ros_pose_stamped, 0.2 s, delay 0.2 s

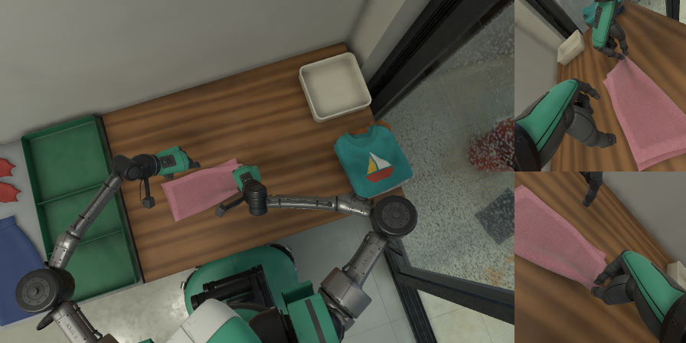R 445 -162 58, -14 -2 -99, 99 8 -14, 0, tips 16 37 125, 18 53 126, 6 45 63, -11 43 56, -22 42 51. L 542 1 104, -1 -2 -100, -5 100 -2, 50, tips 15 -2 125, 15 -92 125, 7 -43 74, -10 -41 66, -22 -39 60. Base. Camera 301 -155 1164, 16 -5 -99, -32 -95 0
right_pose: {position: {x: 0.4450, y: -0.1616, z: 0.0579}, orientation: {x: -0.677, y: -0.733, z: 0.055, w: 0.048}}
right_gripper: {position: 0.0000}
right_thumb: {thumb_x: 0.0160, thumb_y: 0.0367, thumb_z: 0.1254}
right_index: {index_x: 0.0175, index_y: 0.0531, index_z: 0.1262}
right_middle: {middle_x: 0.0063, middle_y: 0.0447, middle_z: 0.0628}
right_ring: {ring_x: -0.0105, ring_y: 0.0433, ring_z: 0.0557}
right_little: {little_x: -0.0219, little_y: 0.0418, little_z: 0.0510}
left_pose: {position: {x: 0.5424, y: 0.0008, z: 0.1042}, orientation: {x: 0.025, y: -1.000, z: 0.010, w: 0.004}}
left_gripper: {position: 0.0502}
left_thumb: {thumb_x: 0.0153, thumb_y: -0.0022, thumb_z: 0.1245}
left_index: {index_x: 0.0154, index_y: -0.0915, index_z: 0.1252}
left_middle: {middle_x: 0.0066, middle_y: -0.0432, middle_z: 0.0740}
left_ring: {ring_x: -0.0098, ring_y: -0.0405, ring_z: 0.0656}
left_little: {little_x: -0.0216, little_y: -0.0395, little_z: 0.0595}
base: {forward: 0.0000, left: 0.0000, turn_left: 0.000}

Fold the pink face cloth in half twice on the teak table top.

right_pose: {position: {x: 0.4450, y: -0.1622, z: 0.0550}, orientation: {x: -0.678, y: -0.734, z: 0.032, w: 0.026}}
right_thumb: {thumb_x: 0.0160, thumb_y: 0.0521, thumb_z: 0.1205}
right_index: {index_x: 0.0192, index_y: 0.0375, index_z: 0.1202}
right_middle: {middle_x: 0.0063, middle_y: 0.0445, middle_z: 0.0635}
right_ring: {ring_x: -0.0108, ring_y: 0.0437, ring_z: 0.0554}
right_little: {little_x: -0.0211, little_y: 0.0409, little_z: 0.0517}
left_pose: {position: {x: 0.5426, y: 0.0006, z: 0.1043}, orientation: {x: 0.025, y: -1.000, z: 0.010, w: 0.004}}
left_gripper: {position: 0.0500}
left_thumb: {thumb_x: 0.0153, thumb_y: -0.0029, thumb_z: 0.1245}
left_index: {index_x: 0.0154, index_y: -0.0908, index_z: 0.1252}
left_middle: {middle_x: 0.0066, middle_y: -0.0432, middle_z: 0.0741}
left_ring: {ring_x: -0.0098, ring_y: -0.0406, ring_z: 0.0654}
left_little: {little_x: -0.0215, little_y: -0.0395, little_z: 0.0596}
base: {forward: 0.0000, left: 0.0002, turn_left: 0.000}
